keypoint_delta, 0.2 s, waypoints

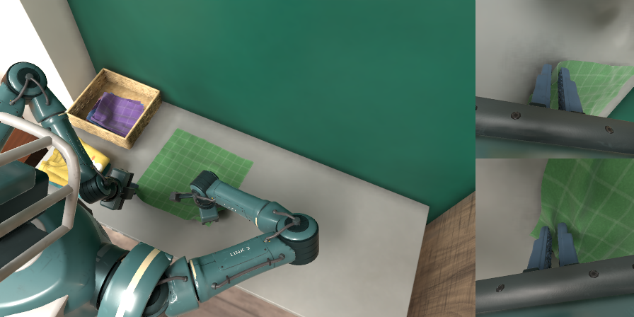R -41 1117 418, 0 100 -1, -23 1 97, 10. L -271 1105 494, 25 88 40, 32 -47 82, 11. Base. Camera 1911, 4 88 48, 100 -5 0

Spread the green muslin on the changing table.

R500501495503500493499500510 L500500499501498504498502497 B500500500
